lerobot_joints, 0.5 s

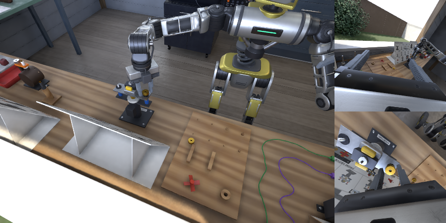R joints 75 64 -56 84 -99 110 154, 462 -420 192, 0 0 -100, -68 73 0, 36. L joints 27 26 19 138 -101 80 0, 404 177 364, 66 -75 -7, -74 -66 10, 110. Torso joints 398. Base. Camera 952 -175 716, -61 -19 -77, -30 95 0
{"right_j1.pos": 75.5, "right_j2.pos": 63.5, "right_j3.pos": -56.2, "right_j4.pos": 84.1, "right_j5.pos": -98.9, "right_j6.pos": 109.7, "right_j7.pos": 154.2, "right_grip.pos": 33, "left_j1.pos": 26.5, "left_j2.pos": 25.9, "left_j3.pos": 19.4, "left_j4.pos": 137.7, "left_j5.pos": -100.5, "left_j6.pos": 80.1, "left_j7.pos": 0.3, "left_grip.pos": 100, "t1.pos": 398.5, "forward.pos": 0.0, "left.pos": 0.0, "turn_left.pos": 0.0}

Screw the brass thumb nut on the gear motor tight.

{"right_j1.pos": 76.4, "right_j2.pos": 63.7, "right_j3.pos": -57.6, "right_j4.pos": 83.9, "right_j5.pos": -98.4, "right_j6.pos": 109.3, "right_j7.pos": 94.6, "right_grip.pos": 33, "left_j1.pos": 26.6, "left_j2.pos": 25.9, "left_j3.pos": 19.4, "left_j4.pos": 137.7, "left_j5.pos": -100.5, "left_j6.pos": 80.1, "left_j7.pos": 0.3, "left_grip.pos": 100, "t1.pos": 398.4, "forward.pos": 0.0, "left.pos": 0.0, "turn_left.pos": 0.0}
